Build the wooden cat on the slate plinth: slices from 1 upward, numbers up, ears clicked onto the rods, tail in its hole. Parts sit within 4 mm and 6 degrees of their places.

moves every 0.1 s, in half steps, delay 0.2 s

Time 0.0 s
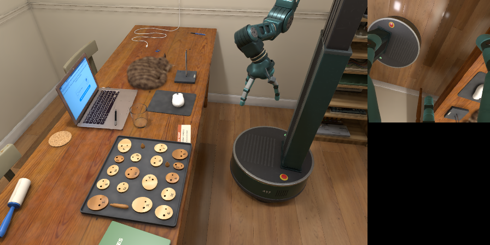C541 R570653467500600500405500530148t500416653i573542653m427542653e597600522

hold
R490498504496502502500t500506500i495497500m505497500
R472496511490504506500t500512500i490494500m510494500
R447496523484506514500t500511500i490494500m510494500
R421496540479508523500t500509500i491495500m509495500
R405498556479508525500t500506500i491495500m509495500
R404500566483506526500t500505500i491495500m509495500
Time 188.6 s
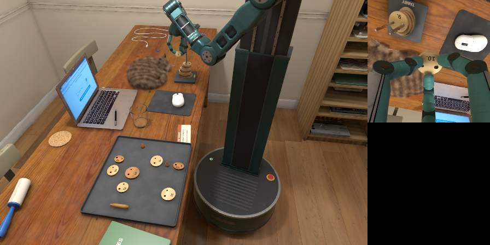C541 R493651564499600502460501409028t500481652i521512652m479512653e529627510

R525510561
R513506532
hold
R500500500
hold
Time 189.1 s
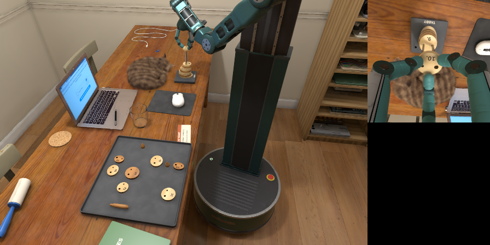C541 R501654583500600499448499415028t500481652i521512652m479512653e531622521

hold
R498502500
R498506500
R498508498
R500508498
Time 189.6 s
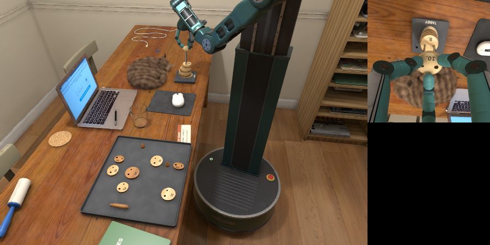C541 R501654583500600500448500415028t500481652i521512652m479512653e531622521

R500508500
R502508500
R502510500
R500510500
R500512500
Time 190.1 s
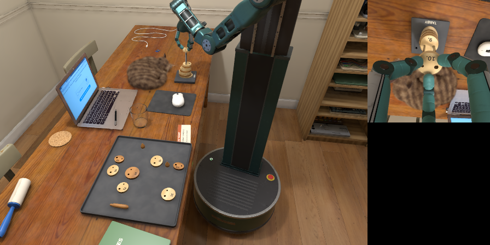C541 R501656583500600500448500415028t500481652i521512652m479512653e531622520

R500510500
R500508500
hold
hold
hold
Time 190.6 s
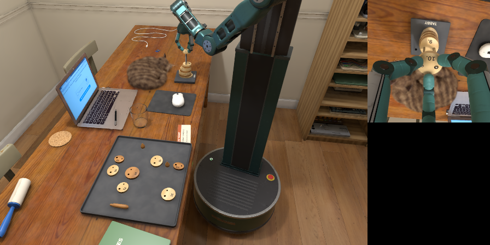C541 R501659583500600500448500415028t500481652i521512652m479512653e532623520

R498516500
R498538500
R498560500
R500568500
R500562500
R500546500m512493495
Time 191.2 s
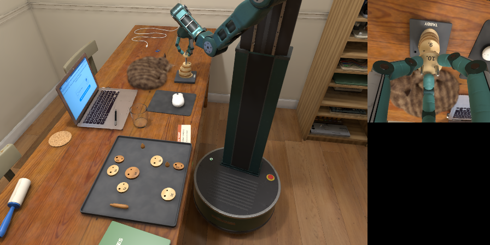C541 R501665583500600500448500415028t500481652i521512652m480512652e533624519

R500526500t500504498i492495496m509495496
Rt500497500i498499499m502499499
Rt500492501i502501500m497502500
Rt500491501i503502500m496502500
Ri504502500
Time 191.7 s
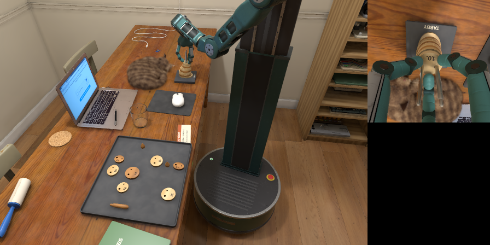C541 R501676583500600500448500415028t500481652i521512652m480512653e534626517

Ri502501500
hold
hold
hold
R500476500
R500450500t500504500i498499500m503498500
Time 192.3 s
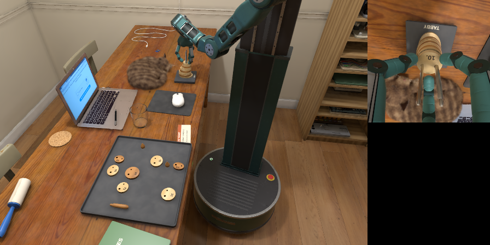C541 R501676583500600500448500415039t500472653i524514652m476514653e534626517

R498416500t500503499i498499499m503498499
R498400494500498500500t500506498i493496498m507496498
R483404468504492504500t500501500i500500501m501500500
R467426439508486510500t500503499i497498499m503498499
R452452413510482514500t500499501i501500501m499501501
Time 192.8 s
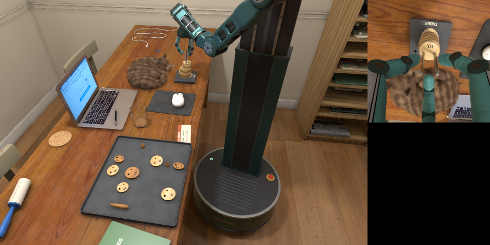C541 R501661583500600501448500415032t500476652i522513652m479512652e532624519

R442472403510480518500
R438484399506482518500
R436488399504486518500
R438492399502490518500
R440496399500490518500
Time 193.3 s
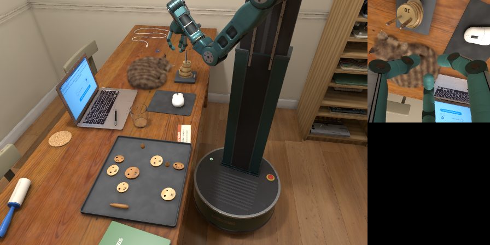C541 R488648563486599508461502408031t500476652i521512652m480512652e531630507

R442496397500488518500
R446496395504484520500
R450498393507482524500
R451502391507480526500
R455506391507482524500
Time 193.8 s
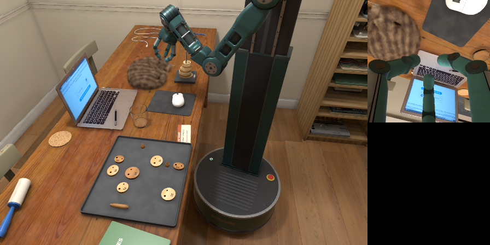C541 R472647537470595509471500404031t500476652i521512652m480512652e531634493

R461508389505484522500
R467512389498488518500
R471518387492494512500
R475526389486506502500
R480534394482516494500
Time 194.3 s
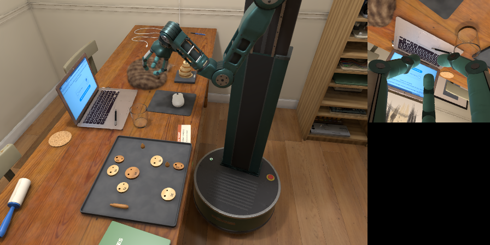C541 R461648508451587508484501401031t500476652i521512652m480512652e538639480

R482542408480522486500
R482550426480524484500
R485550448486518486500
R489540466492510492500
R496522484496504496500
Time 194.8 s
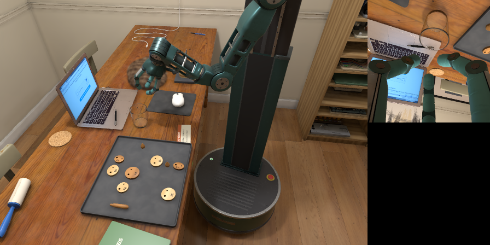C541 R455657483456590502471488405031t500476652i521512652m480512652e533637472

R500508494
hold
hold
hold
hold
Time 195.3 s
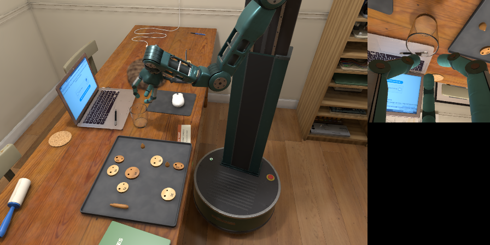C541 R454663479459591501466486407031t500476652i521512652m480512652e531636471

B503500500
B512500500
B526500499
B540500499
B551500499
B559500499
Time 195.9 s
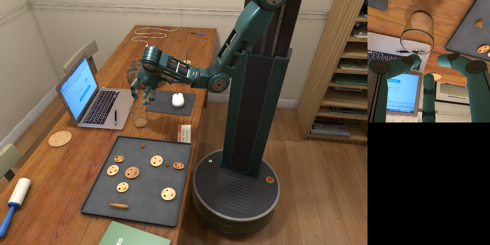C541 R452663474459591500466485407031t500476652i521512652m480512652e529636467

B564500499
B566500498
B565500498
B561500498
B553500499
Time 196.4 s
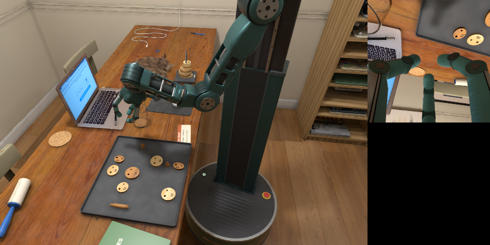C541 R439663445459591501465486407031t500476652i521512652m480512652e517636440

B542500499
B529500499
B514500500
hold
R502498506
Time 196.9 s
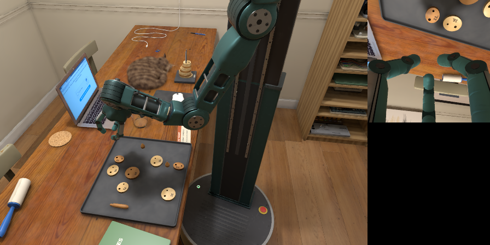C541 R430663424459591502465486407031t500476652i521512652m480512652e507636417

hold
hold
hold
R492516498502494498500
R484534502504490496500
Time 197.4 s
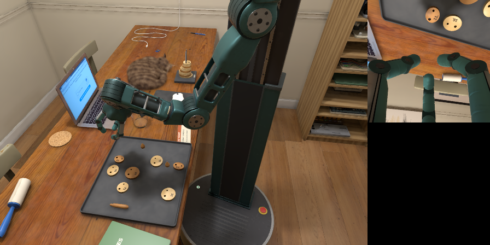C541 R430663425459591501465486407031t500476652i521512652m480512652e506636416

R478556503504490486500
R476568499501494476500
R488572494499500468500
R502570496499506466500
R514566498499508466500
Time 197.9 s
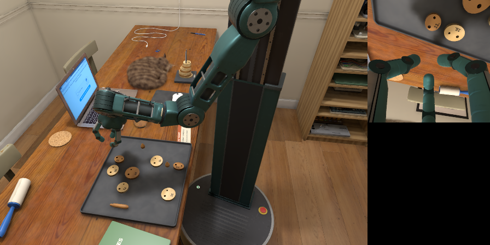C541 R426675425471596501469491405031t500476652i521512652m480512652e502633416

R518562500497508468500
R516552502497506474500
R510538500500504482500
R506518500
R502506498
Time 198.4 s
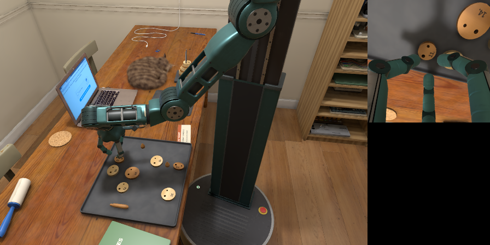C541 R430691425497600500463499407031t500476652i521512652m480512652e490625416

R502500500500500500500
hold
R500500500
R500510502
R498520502
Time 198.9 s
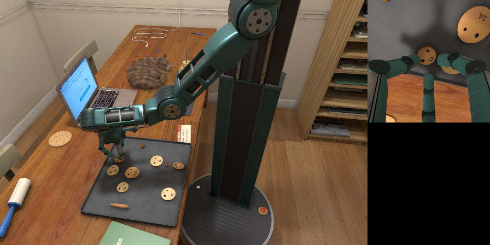C541 R430692424500600500462500407031t500476652i521512652m480512652e488624415

R498526502
R498526502
R500522502
R502516500
R500508500
